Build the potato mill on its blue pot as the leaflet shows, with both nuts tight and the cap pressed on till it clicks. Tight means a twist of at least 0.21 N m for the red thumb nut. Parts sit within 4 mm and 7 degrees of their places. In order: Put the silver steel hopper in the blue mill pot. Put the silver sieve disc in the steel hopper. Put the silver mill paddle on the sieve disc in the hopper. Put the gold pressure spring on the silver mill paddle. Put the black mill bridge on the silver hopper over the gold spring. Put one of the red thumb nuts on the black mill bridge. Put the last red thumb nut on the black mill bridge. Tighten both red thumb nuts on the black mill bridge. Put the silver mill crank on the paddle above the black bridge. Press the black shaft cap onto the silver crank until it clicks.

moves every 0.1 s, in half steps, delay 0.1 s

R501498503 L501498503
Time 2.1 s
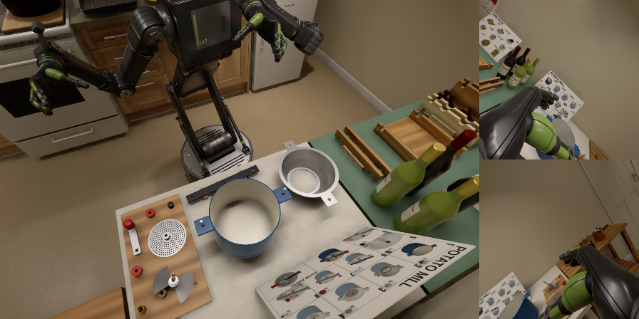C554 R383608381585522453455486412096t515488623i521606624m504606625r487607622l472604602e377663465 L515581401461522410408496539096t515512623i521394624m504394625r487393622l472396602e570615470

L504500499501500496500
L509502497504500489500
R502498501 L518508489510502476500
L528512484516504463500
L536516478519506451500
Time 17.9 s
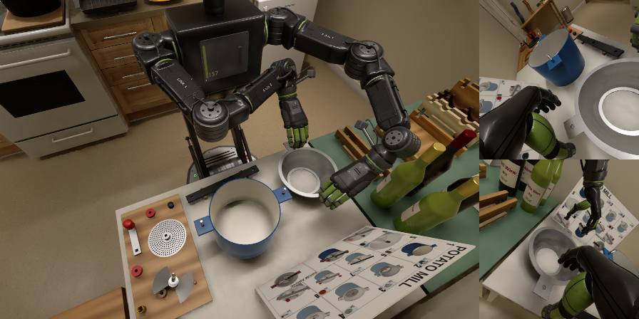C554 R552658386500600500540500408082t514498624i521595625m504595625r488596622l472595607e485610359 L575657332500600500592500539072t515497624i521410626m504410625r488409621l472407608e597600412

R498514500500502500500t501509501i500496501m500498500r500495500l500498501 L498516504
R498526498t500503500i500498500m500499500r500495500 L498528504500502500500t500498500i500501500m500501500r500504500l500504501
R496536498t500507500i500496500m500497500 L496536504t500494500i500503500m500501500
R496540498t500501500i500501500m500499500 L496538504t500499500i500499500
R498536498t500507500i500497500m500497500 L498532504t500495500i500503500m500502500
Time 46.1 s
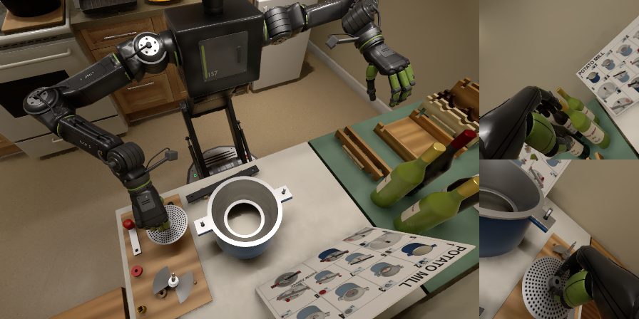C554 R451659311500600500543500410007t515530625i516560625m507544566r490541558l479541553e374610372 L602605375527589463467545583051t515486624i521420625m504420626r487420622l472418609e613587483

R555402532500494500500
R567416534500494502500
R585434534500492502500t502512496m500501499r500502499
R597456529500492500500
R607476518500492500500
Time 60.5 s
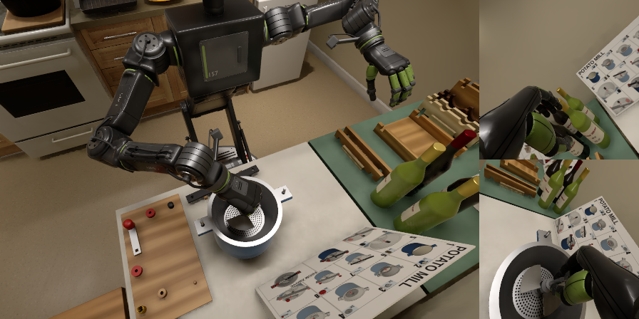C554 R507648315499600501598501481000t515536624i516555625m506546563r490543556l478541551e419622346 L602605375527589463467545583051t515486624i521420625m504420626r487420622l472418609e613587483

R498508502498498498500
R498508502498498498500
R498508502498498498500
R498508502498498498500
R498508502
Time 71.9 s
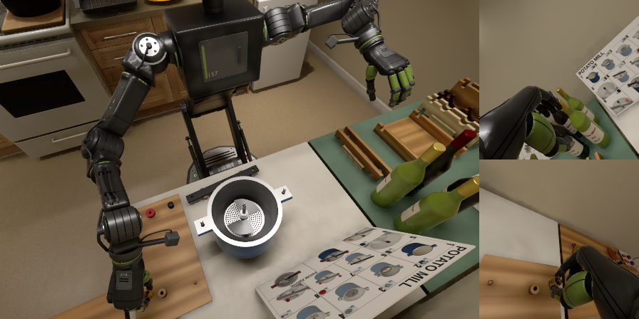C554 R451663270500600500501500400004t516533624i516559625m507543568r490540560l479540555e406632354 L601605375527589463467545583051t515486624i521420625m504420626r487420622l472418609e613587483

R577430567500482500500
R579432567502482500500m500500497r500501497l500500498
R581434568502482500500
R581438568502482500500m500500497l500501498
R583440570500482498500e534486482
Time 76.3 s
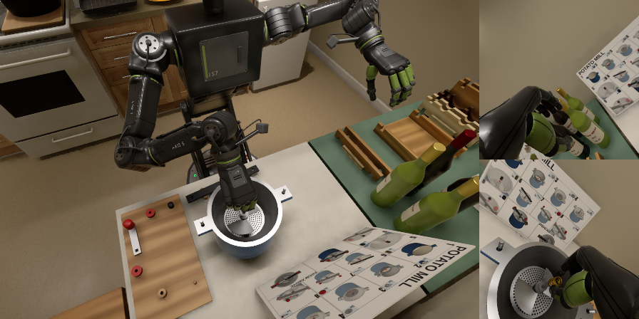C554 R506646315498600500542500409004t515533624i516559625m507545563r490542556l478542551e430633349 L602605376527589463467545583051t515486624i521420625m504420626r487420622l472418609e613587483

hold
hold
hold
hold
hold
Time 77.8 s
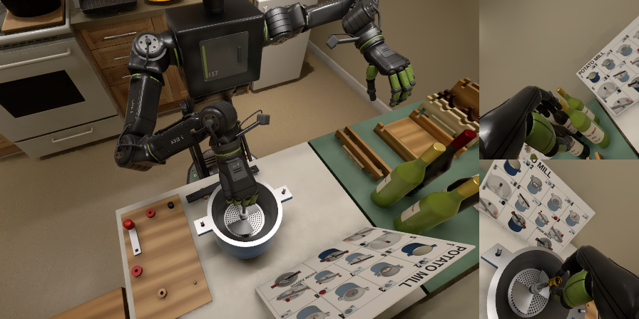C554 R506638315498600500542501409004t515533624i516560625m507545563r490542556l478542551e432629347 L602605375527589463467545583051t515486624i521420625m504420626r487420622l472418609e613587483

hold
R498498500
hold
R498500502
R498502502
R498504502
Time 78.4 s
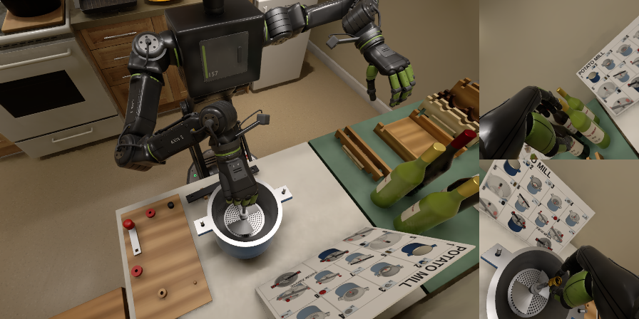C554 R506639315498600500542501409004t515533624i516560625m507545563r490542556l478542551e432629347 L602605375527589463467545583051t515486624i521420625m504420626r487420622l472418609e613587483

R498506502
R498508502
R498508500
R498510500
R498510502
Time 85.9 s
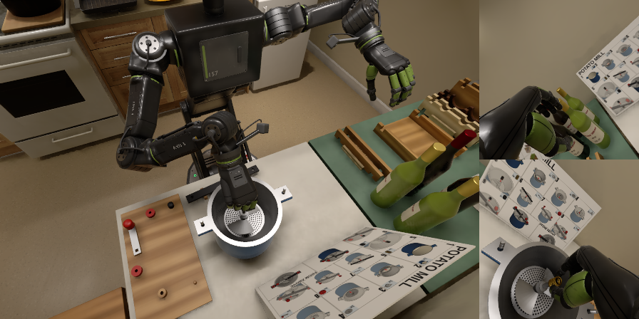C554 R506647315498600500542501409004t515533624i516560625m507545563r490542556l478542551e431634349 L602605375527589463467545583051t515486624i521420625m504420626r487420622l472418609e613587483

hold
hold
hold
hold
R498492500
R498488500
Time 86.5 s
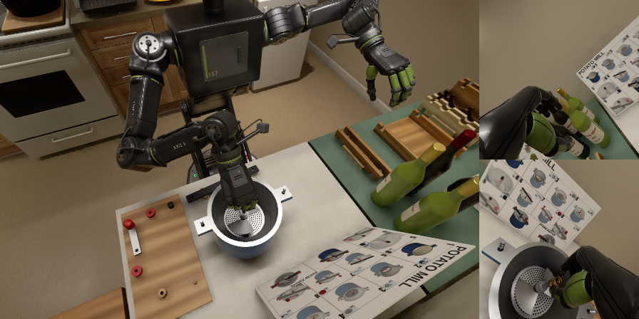C554 R506645315498600500542501409004t515533624i516560625m507545563r490542556l478542551e431634349 L602605375527589463467545583051t515486624i521420625m504420626r487420622l472418609e613587483

R496482502
R496478502
R498476502
R498478502
R498482502t500509498i502489496r500501500
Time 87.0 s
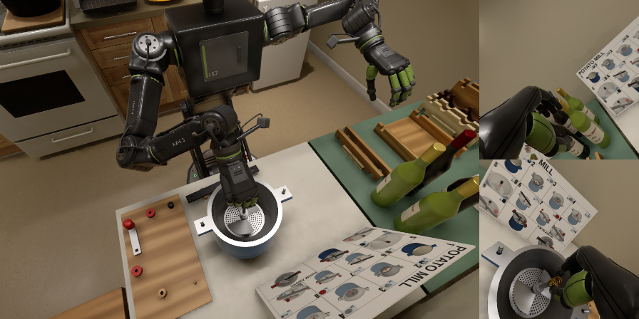C554 R506640315498600500542501409004t515533624i516560625m507545563r490542556l478542551e433631347 L602605375527589463467545583051t515486624i521420625m504420626r487420622l472418609e613587483

R496486500
R496490500
hold
R498498502498500500500
Rt502511497i501491497
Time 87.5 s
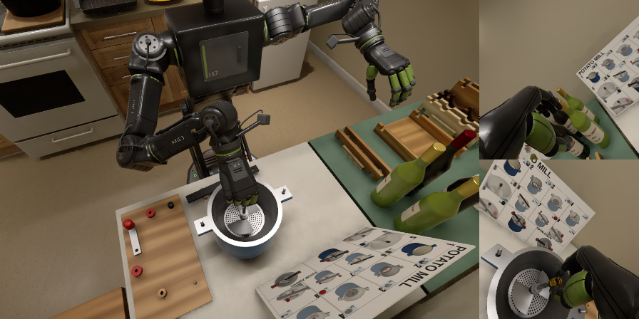C554 R506639315498600500542501409005t515532624i516559625m507545563r490543556l478542551e433630347 L602605375527589463467545583051t515486624i521420625m504420626r487420622l472418609e613587483

hold
hold
R496500500500500498500
hold
R498502502500500498500
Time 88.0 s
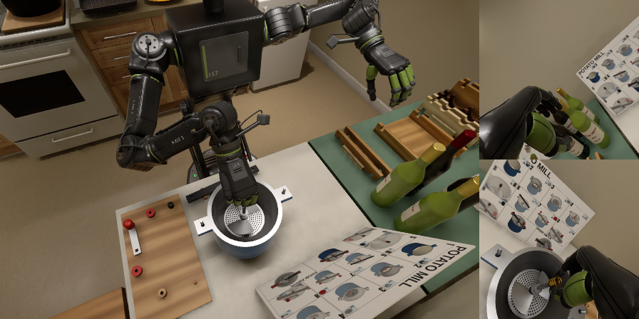C554 R506639315498600499542500409005t515532624i516559625m507545563r490543556l478542551e433631347 L602605375527589463467545583051t515486624i521420625m504420626r487420622l472418609e613587483

R498506502500500498500
R498508500
R498508500
R498510502
R496510502
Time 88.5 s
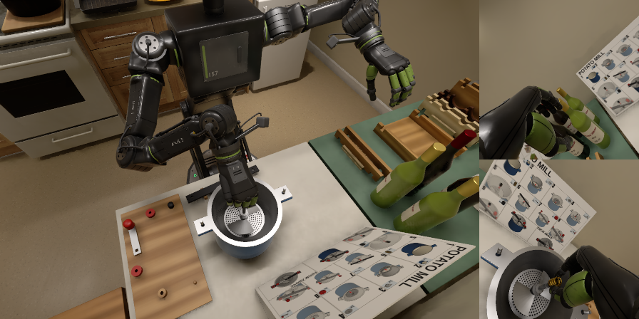C554 R506642315499600500542500409005t515532624i516559625m507545563r490543556l478542551e432632348 L602605375527589463467545583051t515486624i521420625m504420626r487420622l472418609e613587483

R496510502
R498510502
R498510502
R498508500
R498508500
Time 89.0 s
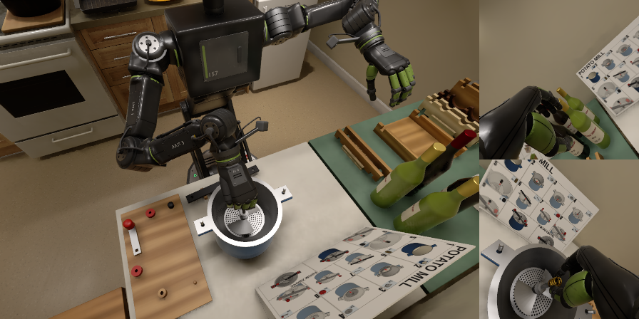C554 R506645315499600500542500409005t515532624i516559625m507545563r490543556l478542551e431634349 L602605375527589463467545583051t515486624i521420625m504420626r487420622l472418609e613587483

R498510502
R496510502
R496510500
R498510500
R498510502
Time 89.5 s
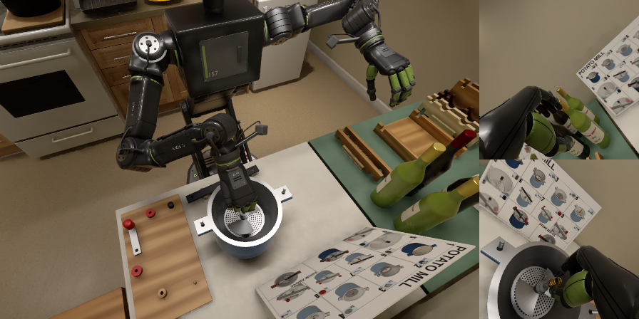C554 R506648315499600500542500409005t515532624i516559625m507545563r490543556l478542551e430635350 L602605375527589463467545583051t515486624i521420625m504420626r487420622l472418609e613587483

R498508502
R498508502500500498500
R498510502
R498510500
R498510500
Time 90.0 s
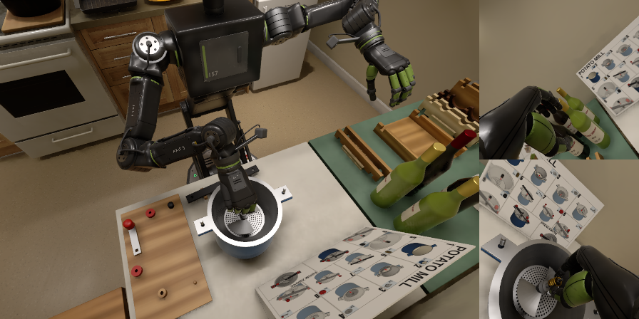C554 R506651315500600500542500409005t515532624i516559625m507545563r490543556l478542551e430637351 L602605375527589463467545583051t515486624i521420625m504420626r487420622l472418609e613587483

R498510502
R496510502
R496510502
R498510502
R498508502
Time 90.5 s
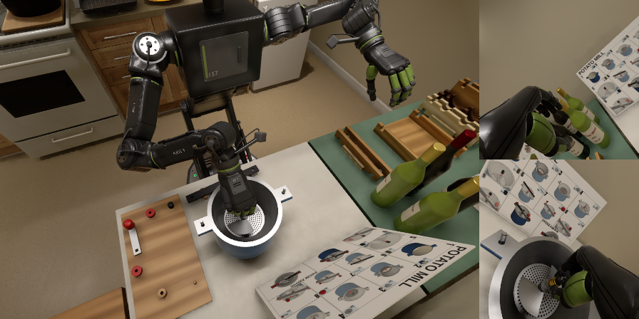C554 R506654315500600500542500409005t515532624i516559625m507545563r490543556l478542551e429639352 L602605375527589463467545583051t515486624i521420625m504420626r487420622l472418609e613587483

R498506500
R498504500
R498502502
hold
hold
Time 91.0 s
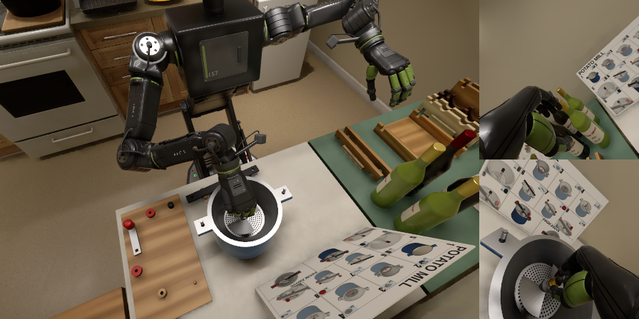C554 R506655315500600500542500409004t515532624i516559625m507545563r490543556l478542551e428639352 L602605375527589463467545583051t515486624i521420625m504420626r487420622l472418609e613587483

hold
Rt501505499i501496499 L487500490500500502500
Rt500499500i500499500 L474502477498500504500
R498492500t500498500i500502500 L458504459495500506500
R498480500t500496500i500504500 L442508443495502507500t500501500i500499500m500499500r500499500l500499500
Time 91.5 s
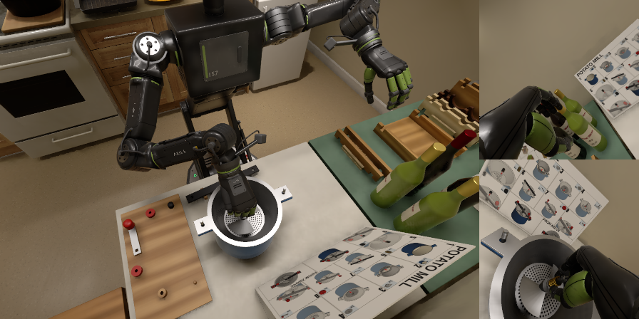C554 R506655315500600500542500409007t515530624i516560625m507545563r490543556l478542551e429639352 L597606370525589461466546582051t515486624i521420625m504420626r487420622l472418609e613583477

R498460502t500493500i499508500m500500502r500499502l500499501 L427512433493502509500
R496446502t500493500i499508500m500497504r500500504l501498505 L419516430491500509500t500502500i500498500m500498500r500498500l500498500e487448402
R496434502m499499508r500499504l500499503 L413518434491500511500e479454397
R494428501m499499507l501498503 L408522439493502511500t500502500r500498500l500498500e477470397
R485430494494500497500m500501506r500497504l501498503 L405526447493502511500m500499500l500499500e475484399
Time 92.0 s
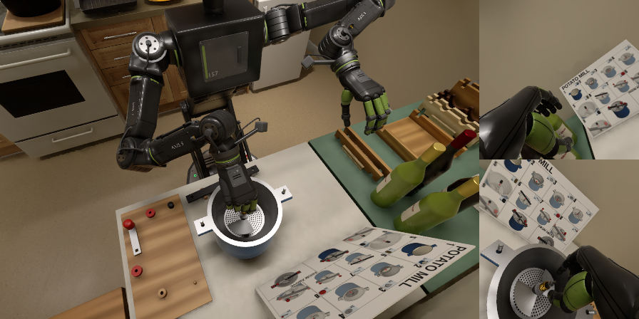C554 R506641315500600500541500409018t515523624i515570625m506543570r490542560l478540555e432632348 L575612352516588455462547580054t515488624i521418625m504418625r487418622l472416609e609571451

R470432484485500494500t500498500i500502500r500498504 L402530455492502513500e467490398
R449438474477502489500r500499504 L399534466494502513500e463496403
R431440466471502487500t500494500i500506500m500501501l500500501 L398538478496500514500e458504407
R418444462469502488500r500500502 L394542490498500514500e454512408
R413446466471500493500t500494500i500506500l500501501 L395544500501502512500e451516414
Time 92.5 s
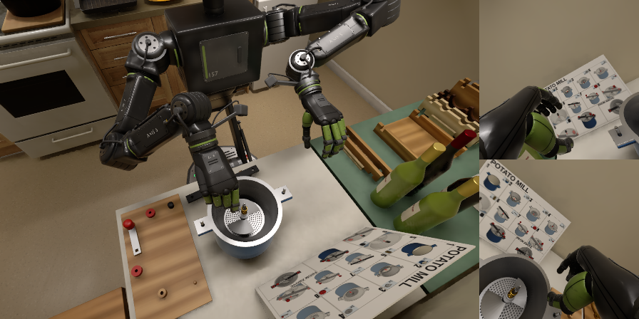C554 R490623305509597476539474412027t515518624i515576625m507544574r490540566l479538558e418628349 L545623343503587451457545578056t515489624i521418625m504418625r487417622l472415609e599570424

R412446478476500495500 L398546509501502512500e451522420
R410448494480502498500l500501501e416478527 L401550517500502514500e444528423
R411454518486502500500 L405550523500502514500e442532429
R415458541490502503500 L409548526501502512500e437536433
R423468562492502503500 L414548529501502512500e437542438
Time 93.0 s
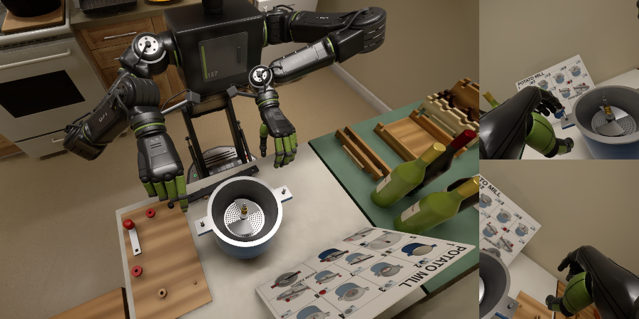C554 R468611306510592462538461416031t515515624i515579625m507544574r490540566l478539559e395623357 L521635347493587452453540579056t515489624i521418625m504418625r487417622l472415609e583578404

R429472576492502503500 L424542528501500510500e442540447
R443480580492502501500 L447530520499500508500e456530465
R453486577494502501500 L466518514
R469492559496502502500 L485508508
R482494538496502500500
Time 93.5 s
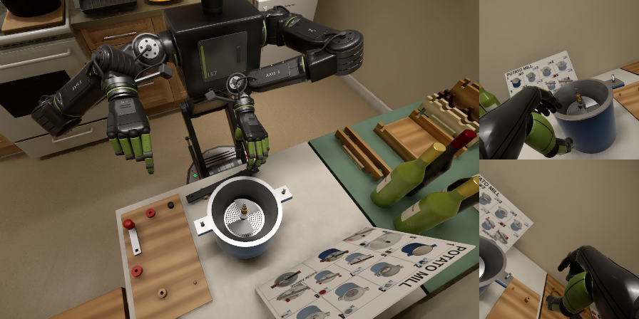C554 R453606324508589455537455419031t515515624i515579625m507544574r490540566l478539559e376615371 L507643351488587451451538579056t515489624i521418625m504418625r487417622l472415609e572585395

R492496517e475482527
R499498506
hold
hold
hold
hold
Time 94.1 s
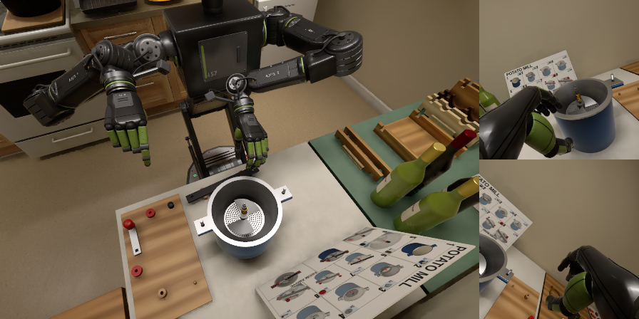C554 R451606326508588454537454419031t515515624i515579625m507544574r490540566l478539559e373612375 L507643351488587452451537579056t515489624i521418625m504418625r487417622l472415609e572585395

R504496504
R506494505
R506496505
hold
hold
hold
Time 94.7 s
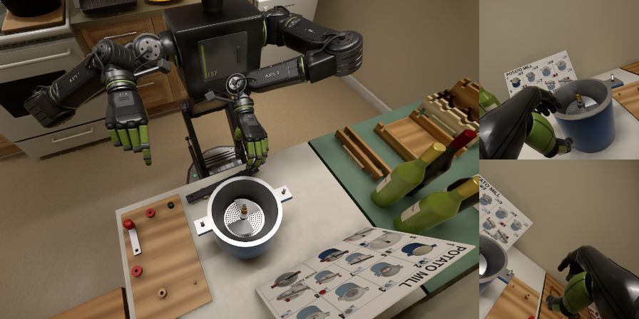C554 R452605327508588454537454419031t515515624i515579625m507544574r490540566l478539559e373613374 L507643351488587452451537579056t515489624i521418625m504418625r487417622l472415609e572585395

B495498500
B484492501
B470485501
B462481501
B461481501
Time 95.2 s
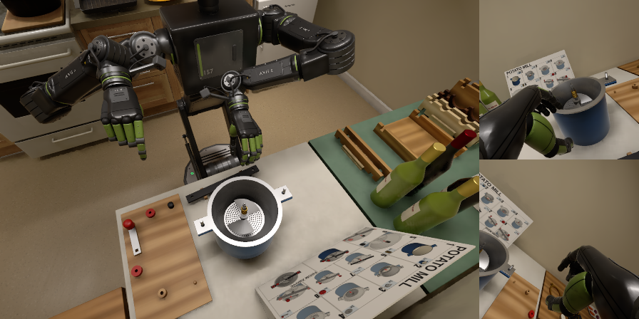C554 R444605334508588454537455419031t515515624i515579625m507544574r490540566l478539559e364612382 L499643359488587452451537579056t515489624i521418625m504418625r487417622l472415609e563585403

B470485501
B485492501
hold
hold
hold
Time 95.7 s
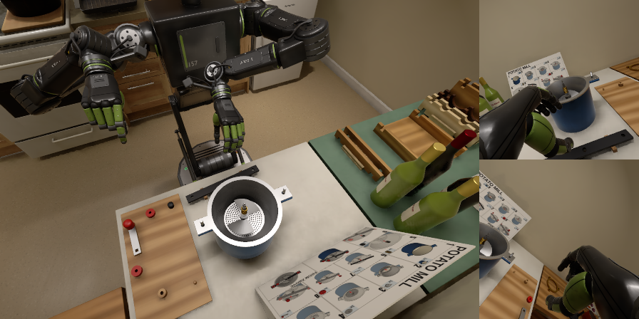C554 R437606340508589454537455419031t515515624i515579625m507544574r490540566l478539559e358613386 L493643364488587452451537579056t515489624i521418625m504418625r487417622l472415609e557585410

hold
hold
hold
hold
L506500499500500502500
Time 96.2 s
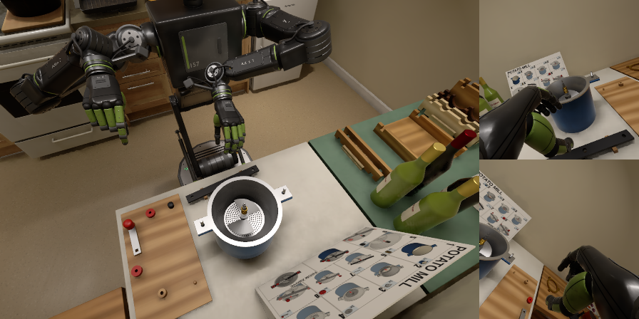C554 R436605340509588454537454419031t515515624i515579625m507544574r490540566l478539559e357612387 L491643365488587451451538579056t515489624i521418625m504418625r487417622l472415609e556585409

hold
L502498502500500500500
L498498500506500499500
L497498492515500496500
L496502479527500493500
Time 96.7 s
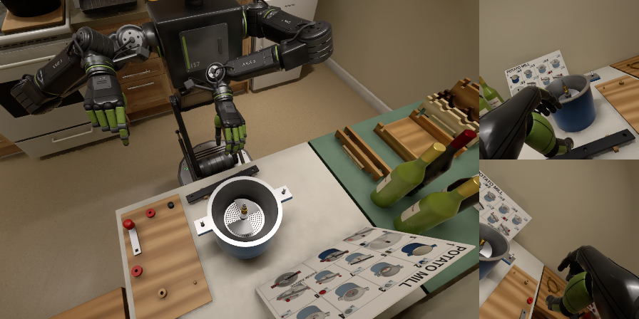C554 R436605340508588454537454419031t515515624i515579625m507544574r490540566l478539559e357612387 L492643364489589456451534581056t515489624i521418625m504418625r487417622l472415609e557584409

L496506467539500491500
L494514463548500488500
L494522463548500488500
L493532473537500492500e468506484
L496542483525500495500
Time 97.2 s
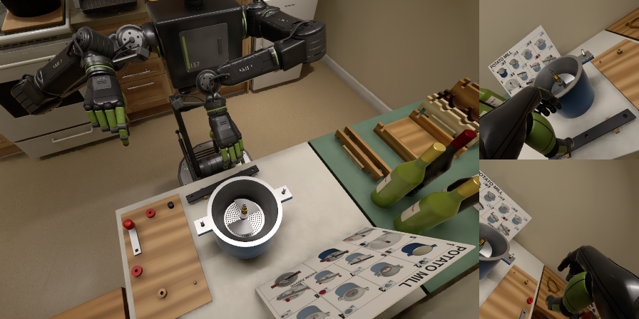C554 R436606340508588454537454419031t515515624i515579625m507544574r490540566l478539559e357612387 L490649356498600494453504588056t515489624i521418625m504418625r487417622l472415609e550584406

L501552494512500497500
L504556500
L502558502
L500556502
L500552504
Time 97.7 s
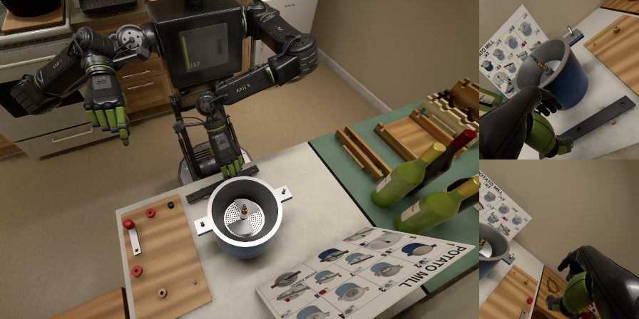C554 R436605340508588454537454419031t515515624i515579625m507544574r490540566l478539559e358612387 L490665355500600500453500588056t515489624i521418625m504418625r487417622l472415609e547593404

L502548504
L502536502e498534498
L502522502e500532500
L502510502e500522500
hold
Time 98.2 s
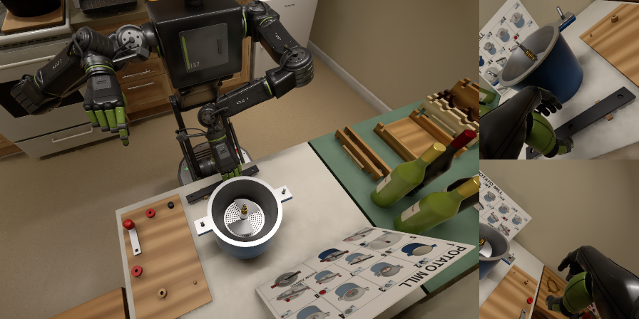C554 R436605340508588454537454419031t515515624i515579625m507544574r490540566l478539559e358612387 L490674355500600500453500588056t515489624i521418625m504418625r487417622l472415609e547601403

hold
hold
L502504504500502500500t500495500i500505500m500505500r500505500l500505500
L502512504
L504524504t500495500m500505500r500505500l500504500
L504530504t500496500m500501500l500502500
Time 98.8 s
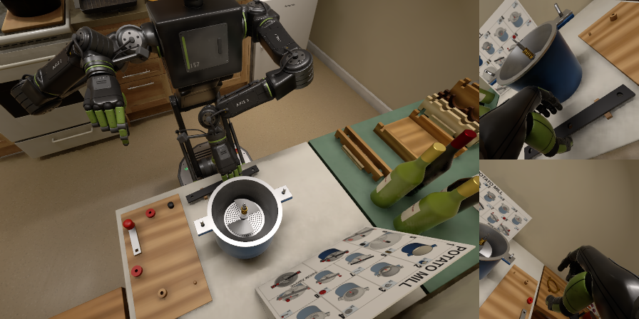C554 R436605340508588454537454419031t515515624i515579625m507544574r490540566l478539559e358613387 L490676355500600500454500589047t515485624i521423625m504422625r487422622l472420609e547603403

L502532504t500499500m500501500
L500528504t500497500i500503500m500502500e496532502
L500522504t500501500i500501500m500501500e496530502
L502512502t500495500i500505500m500505500r500505500l500505500e498524502
L502504502i500505500m500505500e500516502
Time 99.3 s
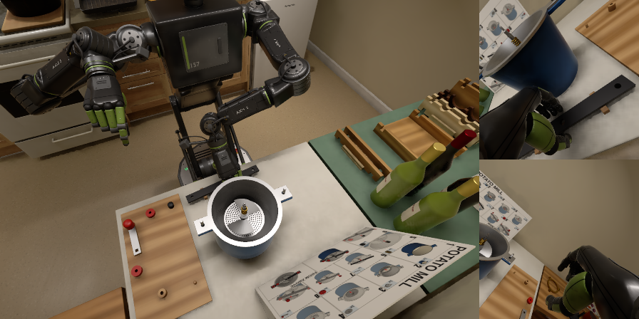C554 R436605340508588454537454419031t515515624i515579625m507544574r490540566l478539559e358613387 L490684355500600500453500589042t515482624i521425625m504425625r487423622l472421609e547610404

Lt500495500i500505500m500505500r500505500l500505500
Lt500496500i501505500m500505500r500505500l500505500
Lt500496500i501505500m500505500r500505500l500505500
Lt500496500i500505500m500505500r500505500l500505500
Lt500495500i500505500m500506500r500505500l500505500
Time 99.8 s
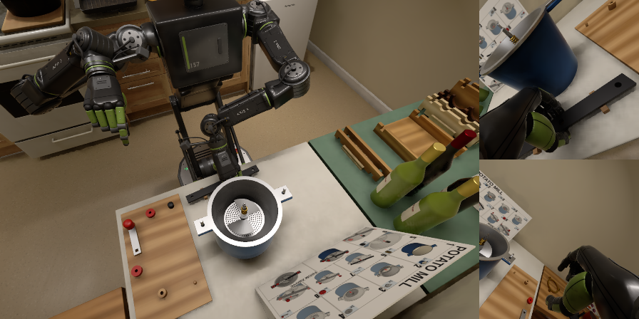C554 R436605340508588454537454419031t515515624i515579625m507544574r490540566l478539559e357612387 L490684355500600500453500589027t515475625i521433625m504433626r487432622l472430609e547611404

Lt500498500i500501500m500501500r500506500l500507500
Lt500494498i500502499m500501499
Lt501489497i500504499r500501499
Lt501487496i499505498m500502498r500502499
L502488502t500488497i499506498
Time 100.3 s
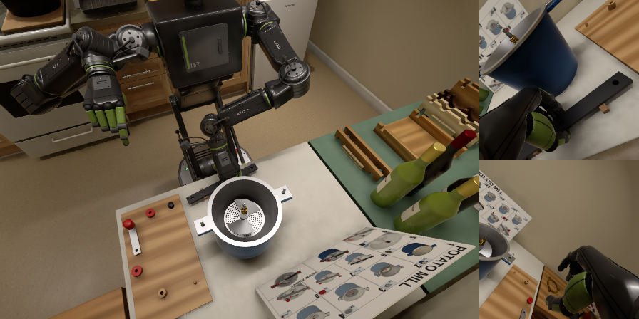C554 R436605340508588454537454419031t515515624i515579625m507544574r490540566l478539559e357612387 L490684355500600500454500589024t516474624i521434626m504434625r487436622l472438609e547611404

L502476502i500507498m500504499r501501500
L502456500i500508498r501502500
L500440500
L500426502
L500422502e504452498
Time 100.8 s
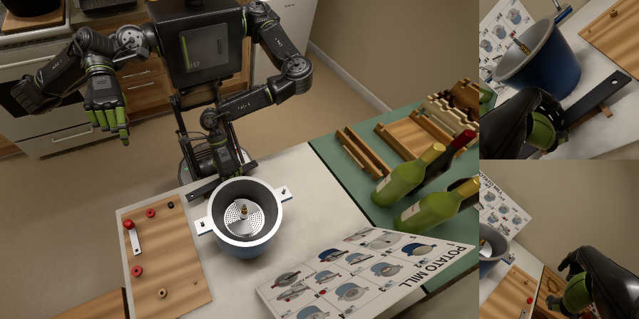C554 R436605340508588454537454419031t515515624i515579625m507544574r490540566l478539559e357612387 L490674355499600500454500589024t516473624i521434625m504435625r488436622l472438609e549605404

L502416500
L505414495
L510412481500502500500
L518412466t498489497r500503499
L526416447500504500500e503456506
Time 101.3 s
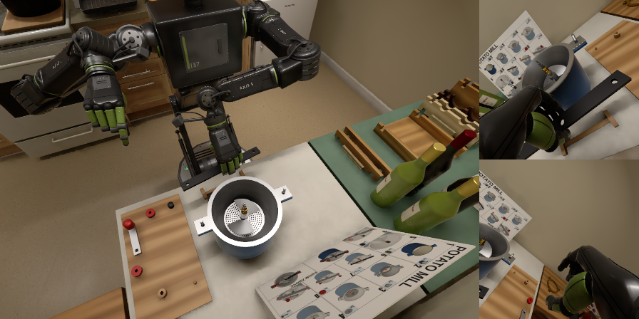C554 R436605340508588454537454419031t515515624i515579625m507544574r490540566l478539559e357612387 L492652352500600500454500589024t516473624i521434625m504435625r488436622l472438609e551592405

L535424428500506500500e498462504
L541438412500506500500e488476499
L545454407498506500500
L545468407498506500500
L543480410498506500500
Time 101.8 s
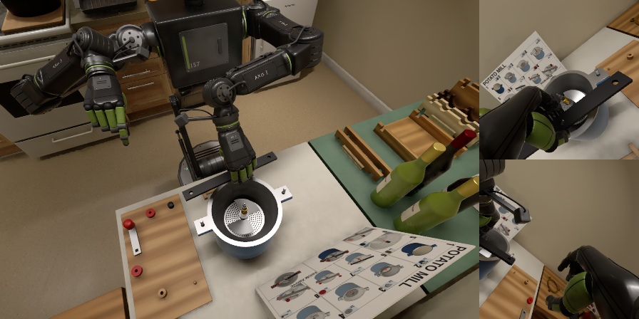C554 R436606340508588454537454419031t515515624i515579625m507544574r490540566l478539559e357612387 L502635330500600501459499591024t515474624i521435625m504435625r487436622l472438609e548587405

L534500432498504500500
L524514454
L511520477496502500500
L502518496
hold
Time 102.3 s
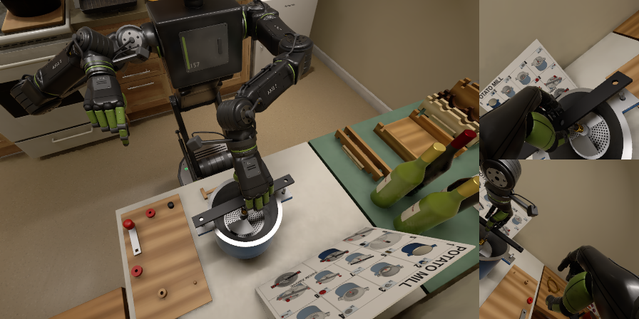C554 R436606340508588454537454419031t515515624i515579625m507544574r490540566l478539559e357612387 L508637315500600500462500592024t515474624i521435625m504435625r487436622l472438609e543591403

L502500504
L502498502
hold
hold
L500500504500502500500
L500502504
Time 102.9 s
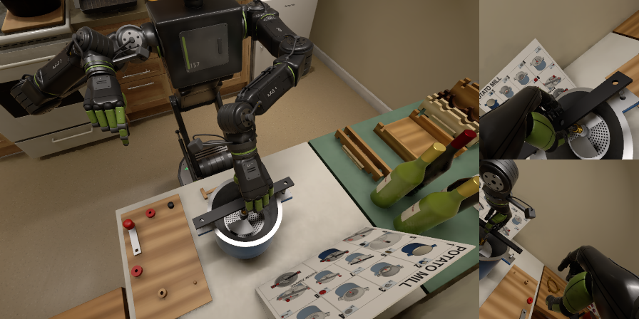C554 R436605340508588454537454419031t515515624i515579625m507544574r490540566l478539559e357612387 L508638315500600500462500592024t515474624i521435625m504435625r487436622l472438609e543592403

L500504504500504500500
L500506504500506500500
L500506504500506500500
L502504504500504500500
L502500504
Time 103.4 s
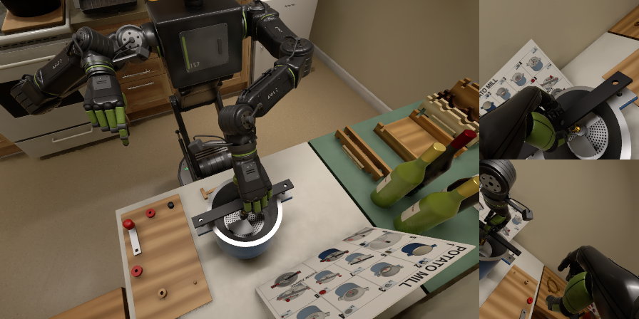C554 R436605340508588454537454419031t515515624i515579625m507544574r490540566l478539559e357612387 L507640316500600500466500594024t515474624i521435625m504435625r487436622l472438609e544593403

hold
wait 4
L502500502
L502502504500502498500
L500502504e494494499
L500504504
